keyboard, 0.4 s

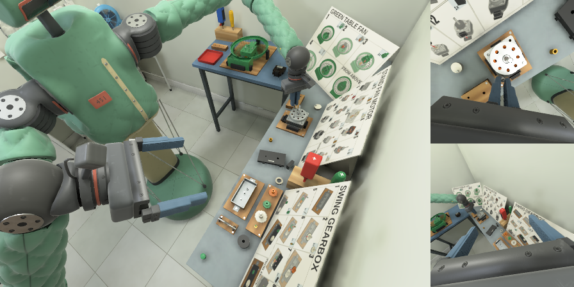R -105 299 162, 81 48 34, 39 0 -92, 110. L 235 725 681, 3 98 -18, -98 -1 -20, 8. Camera 824, -15 81 56, 98 18 0

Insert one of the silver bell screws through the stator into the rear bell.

L> f5 x7
